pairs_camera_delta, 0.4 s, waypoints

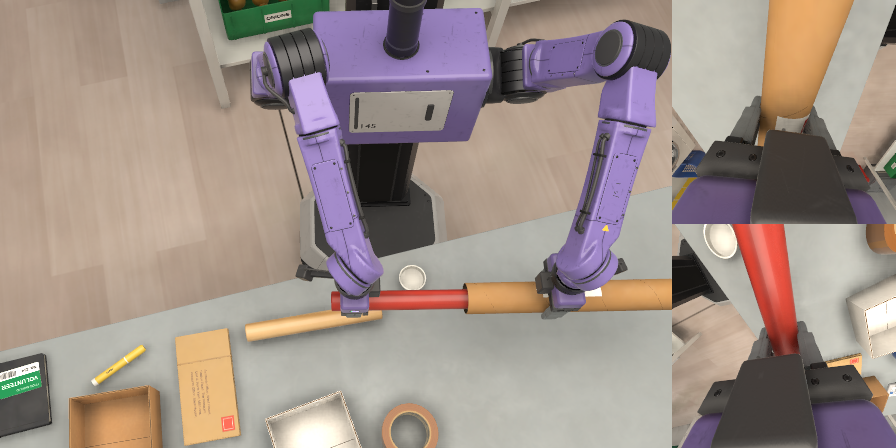R 33 148 1248, 1 38 92, 2 92 -38, 37. L 407 141 1251, 0 38 92, -2 -92 38, 59. Base. Camera 1377, 0 -38 -92

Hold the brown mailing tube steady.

R: position x=+123 y=-2 z=+3 rotation rx=-0.1 ry=+0.5 rz=-0.3 grip=-10 | L: position x=+0 y=+0 z=+0 rotation rx=+0.0 ry=+0.1 rz=+0.0 grip=-10 | base forward=+0 left=+0 turn_left=+0.0
